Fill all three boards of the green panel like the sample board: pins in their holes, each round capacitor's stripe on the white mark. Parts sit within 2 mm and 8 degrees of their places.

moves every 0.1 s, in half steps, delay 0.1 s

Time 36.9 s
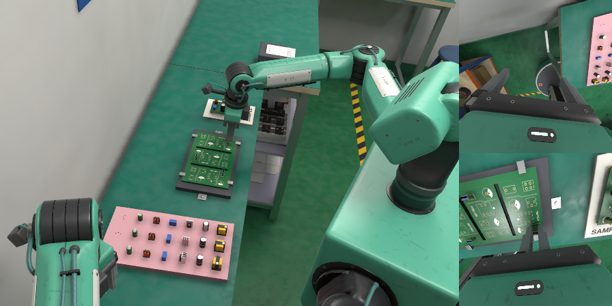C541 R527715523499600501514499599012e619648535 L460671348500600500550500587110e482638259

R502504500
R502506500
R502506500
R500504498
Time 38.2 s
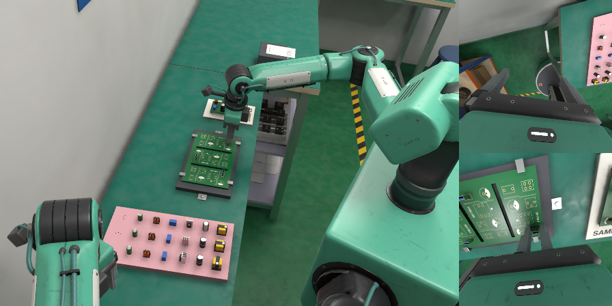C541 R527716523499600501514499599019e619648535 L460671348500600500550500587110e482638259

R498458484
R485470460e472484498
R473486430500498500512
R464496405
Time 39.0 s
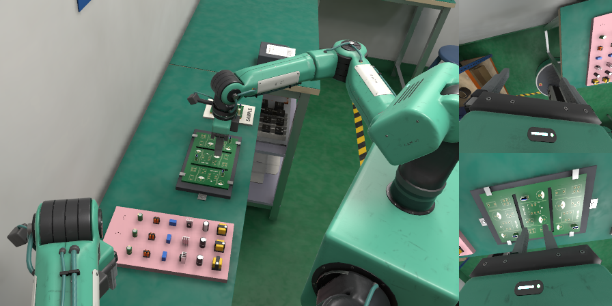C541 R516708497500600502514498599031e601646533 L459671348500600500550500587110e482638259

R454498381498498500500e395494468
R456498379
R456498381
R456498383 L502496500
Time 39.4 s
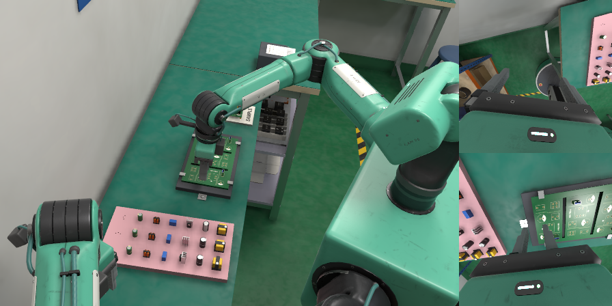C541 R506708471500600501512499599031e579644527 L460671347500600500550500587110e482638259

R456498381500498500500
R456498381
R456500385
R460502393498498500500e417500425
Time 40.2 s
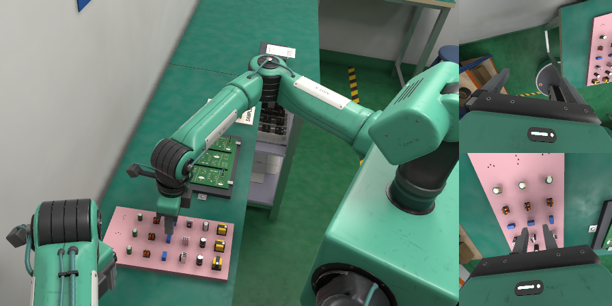C541 R488709426501600502511498599031e543646500 L459671347500600501550500587110e482637259

R502502498
hold
hold
hold
hold
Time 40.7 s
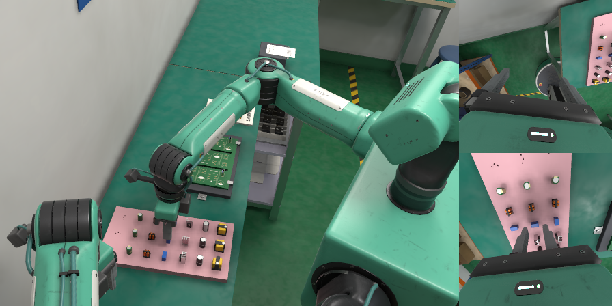C541 R487711425500600501511499599031e542647499 L459671347500600501550500587110e482638259

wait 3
R502508500
R500520498500500502500
R500528498
R502530500
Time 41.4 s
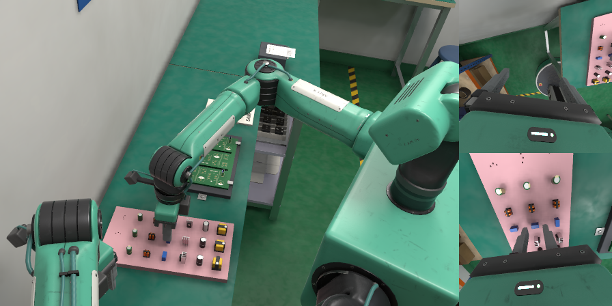C541 R487713424500600501511499599031e542648499 L459671347500600501550500587110e482638259

R502522500
R502514502
hold
hold
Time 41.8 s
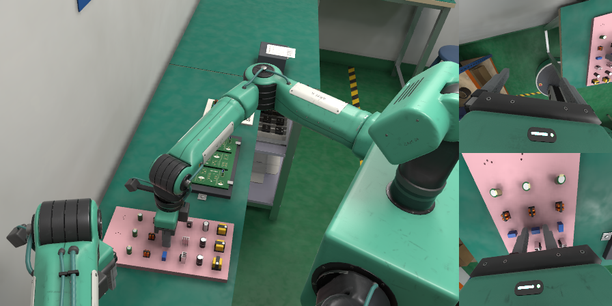C541 R487718424499600501510499599031e542651498 L459671347500600501550500587110e482638259

R502498500500500500469
hold
hold
hold
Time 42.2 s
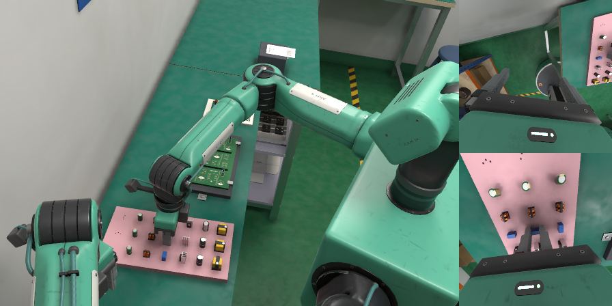C541 R487718424500600501510499599017e541651498 L459671347500600501550500587110e482638259

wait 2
R504484500
R504468500
R502448504
R502440510
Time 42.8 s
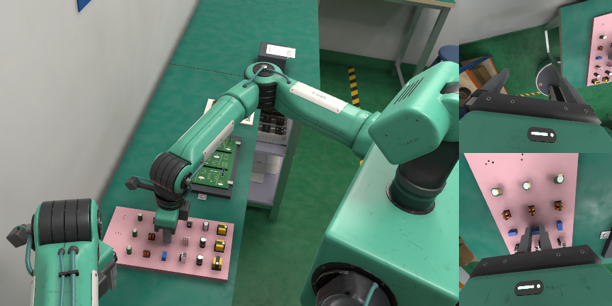C541 R487715424500600501511499599017e542649499 L459671347500600501550500587110e482638259

R508456530
R515482558500502500500
R519494592
R524498618500502500500
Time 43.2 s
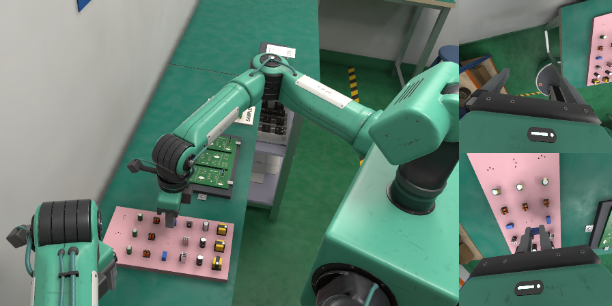C541 R489707431499600501511499599017e546645504 L459671347500600501550500587110e482638259

R528500630500502500500
R530500632e583496561
R528498628502502500500
R526498622502504500500
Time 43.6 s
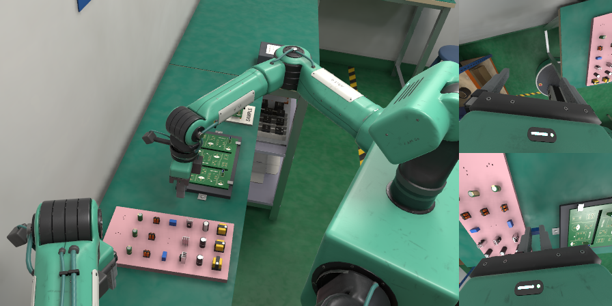C541 R494707457500600501512499599017e563645518 L459671347500600501550500587110e482637259

R522500596
R515502570
R509514538
R504526514
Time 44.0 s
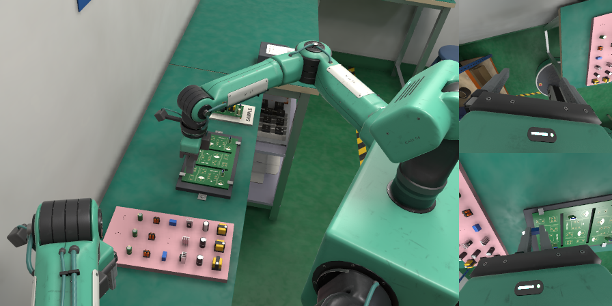C541 R498707478500600501514499599017e577645526 L460671347500600501550500587110e482637259

R502528502
R502524500
hold
R502504498
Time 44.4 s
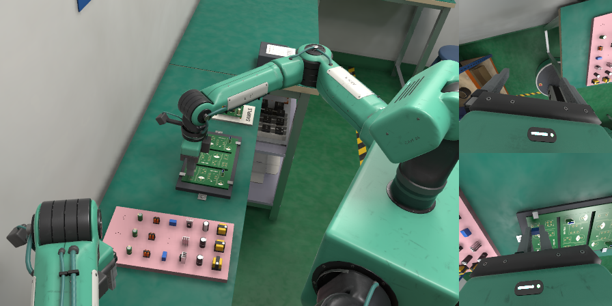C541 R498713480500600502514498599017e578648526 L459671347500600501550500587110e482637259

hold
R502498500
hold
hold
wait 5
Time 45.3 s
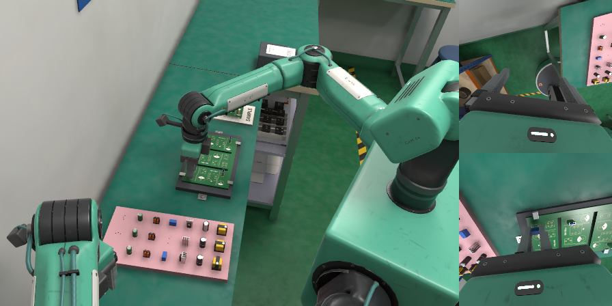C541 R498713480500600502514498599017e578648526 L459671347500600501550500587110e482637259

R502504500
R502508500
R502508500
R502506500
R502504500
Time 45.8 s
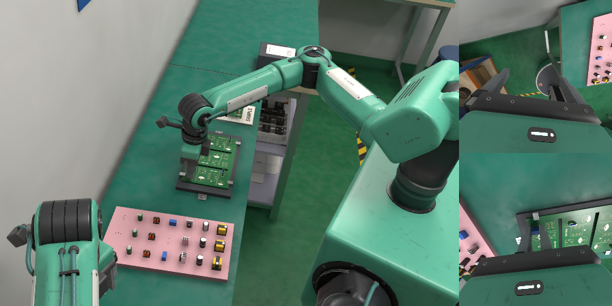C541 R498715480500600502514498599017e578649526 L459671347500600501550500587110e482637259

R502504500
R502506500
R504508500
hold
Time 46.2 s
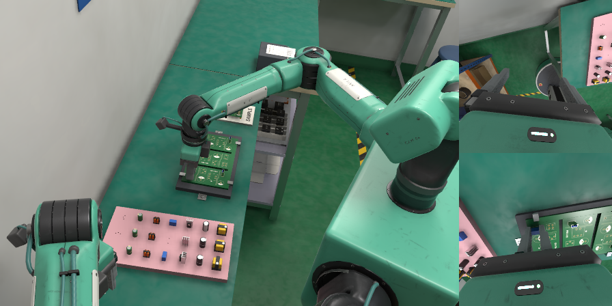C541 R498716480500600502514498599017e578649526 L459671347500600501550500587110e482637259

hold
R502500500500500500510
R502500500500500500507
hold
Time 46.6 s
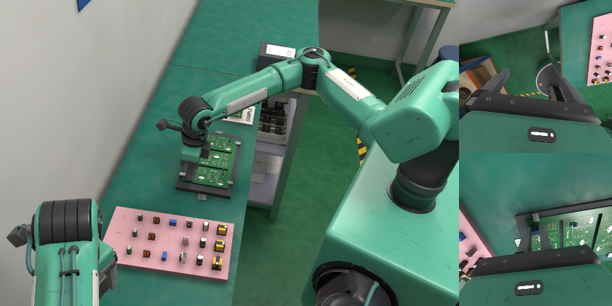C541 R498717480500600502514498599020e578650526 L459671347500600501550500587110e482637259

hold
R502496500
R502482500
R502468500
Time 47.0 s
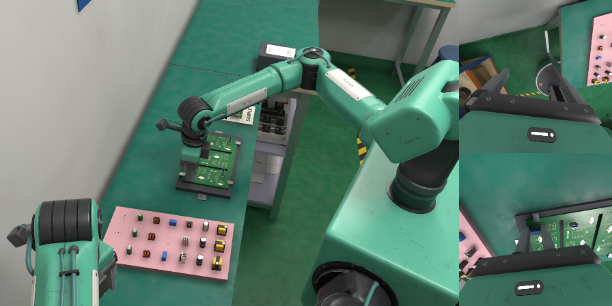C541 R498717480500600502514498599024e578650526 L459671347500600501550500587110e482637259

R502456496
R500454488e492474496 Le498502502
R495470458
R489488426500500500507
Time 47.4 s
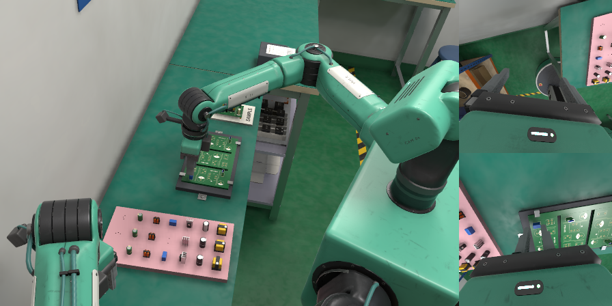C541 R498709479500600502514499599024e578646526 L459671347500600501550500587110e482637259

R482498394500498500500
R478500374
R478498364500498500500
R478498362498498500500e409498431
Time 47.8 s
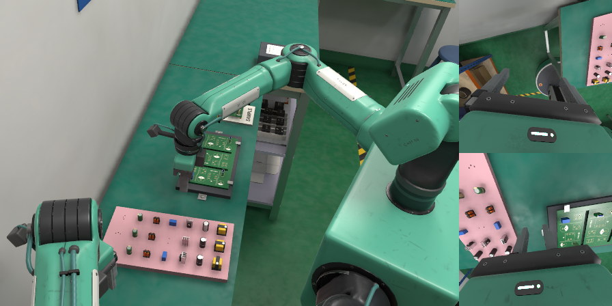C541 R494708458500600502513498599031e564645518 L459671347500600500550500587110e482638259

R478498364498498500500 Le498502500
R480498368
R482502376500498500500
R482502392500496502500
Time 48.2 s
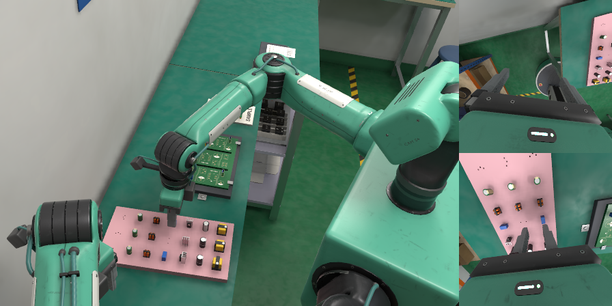C541 R489708428500600502512498599031e544646502 L459672347500600500550500587110e482638259

R491512430
R495518464
R500514488
hold
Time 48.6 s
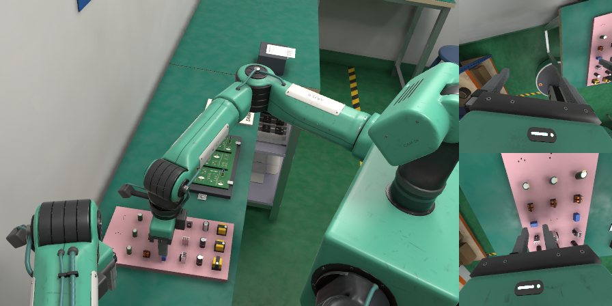C541 R486710412500600502510498599031e535647490 L459671347500600501550500587110e482638259

hold
hold
R502506500
R504518500
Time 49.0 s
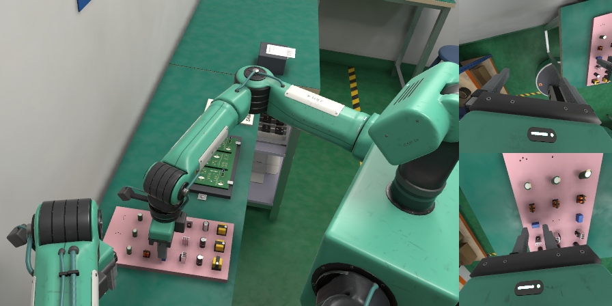C541 R486711411499600502510498599031e535648489 L459671347500600501550500587110e482638259

R504526500
R502528502
R502522502
R502514500
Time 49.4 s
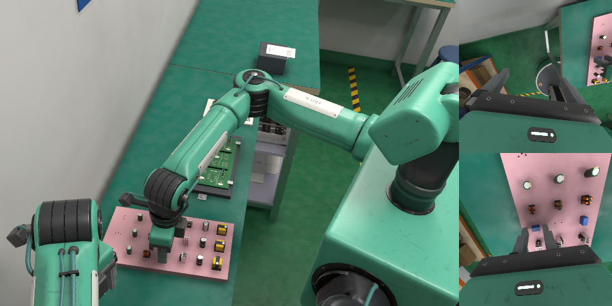C541 R486716411499600502510498599031e535651489 L459671347500600501550500587110e482638259

hold
hold
R504498500500500500469
hold
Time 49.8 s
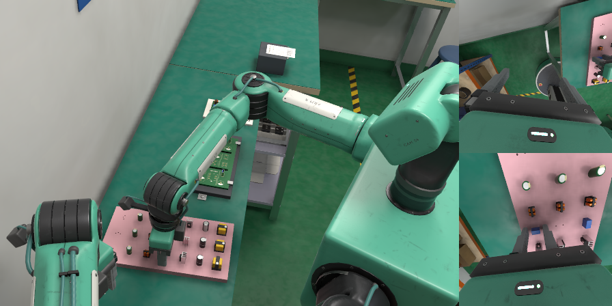C541 R486718411499600502510498599031e535652489 L459671347500600501550500587110e482638259

hold
hold
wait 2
R502484502
R502468502
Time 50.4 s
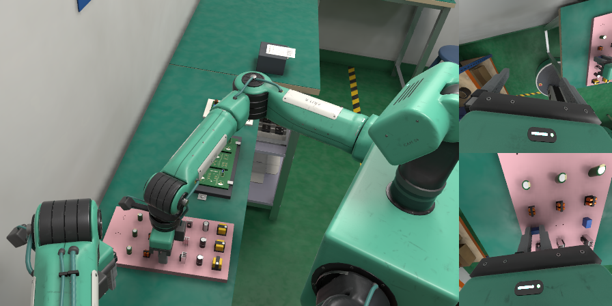C541 R486718411500600502510498599017e535652489 L459671347500600501550500587110e482638259

R502448502e500468502
R504436506
R512452528
R525480554
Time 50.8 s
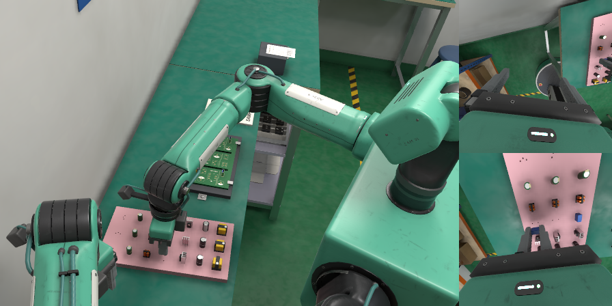C541 R486708412499600502510498599017e535646490 L459671347500600501550500587110e482637259

R537494587498502500500
R546498613
R552500623500502500500
R554500625
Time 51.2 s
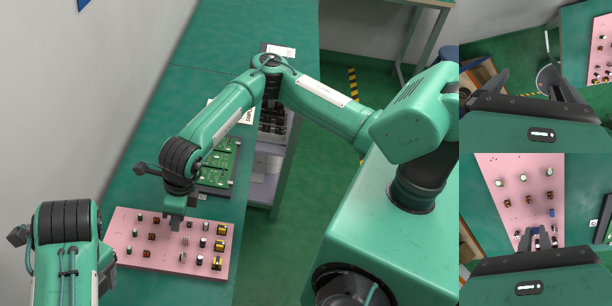C541 R493706429499600501511499599017e547644504 L459671347500600501550500587110e482637259

R554498625
R552498625500502498500e605496568
R552500627e607494558
R552500627502502500500
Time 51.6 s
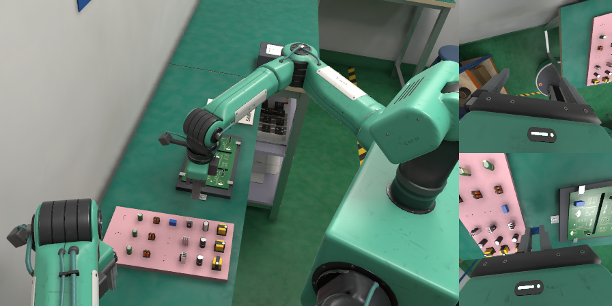C541 R504706456499600501512499599017e569644522 L459671347500600501550500587110e482637259

R554498625502502500500
R552496625
R550498623500502500500
R548500615e596502518
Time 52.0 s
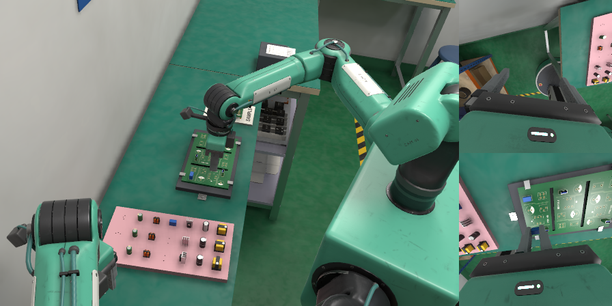C541 R515706483500600501513499599017e594645532 L459671347500600501550500587110e482638259

R539500589e572498511
R527502562e546500505
R513514532e518506502
R504528510e500510500
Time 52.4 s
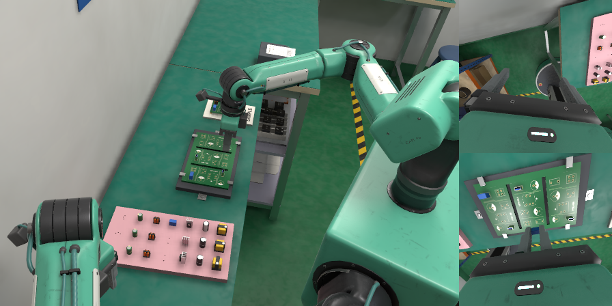C541 R523706503500600501514499599017e611645534 L460671348500600500550500587110e482637259

R502530500
R502526498
R502516498
hold
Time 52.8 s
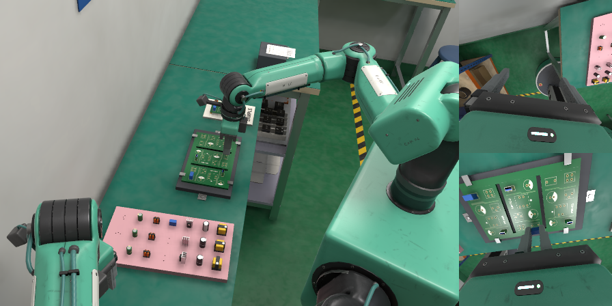C541 R524713504500600501514499599017e611647534 L459671348500600500550500587110e482638259

R502498500
hold
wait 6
R502504498
R500508498
